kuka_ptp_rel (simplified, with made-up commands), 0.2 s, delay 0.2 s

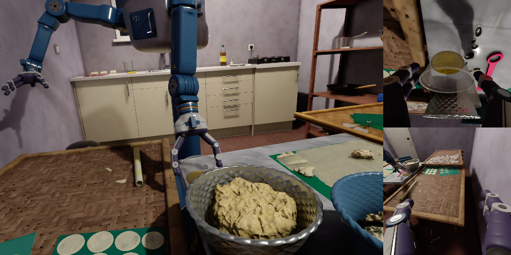R joints 113 44 82 64 -61 -58, 598 -317 248, 50 79 -37, 84 -54 -3, 126, tips 0 -75 146, 12 74 147, -12 74 147. L joints 98 32 85 -143 -20 69, 527 508 39, 30 36 -88, -77 64 0, 104, tips 0 61 146, 12 -60 147, -12 -60 147. Torso joints 788. Camera 989 829 321, -78 -56 -29, -57 82 -6

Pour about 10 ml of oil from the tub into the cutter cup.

L: GRIP(94.1)
L: SET_thumb({thumb_x 0.0, thumb_y -6.2, thumb_z 0.1})
L: SET_index({index_x 0.0, index_y 5.4, index_z 0.2})
L: SET_middle({middle_x 0.0, middle_y 4.1, middle_z -0.1})
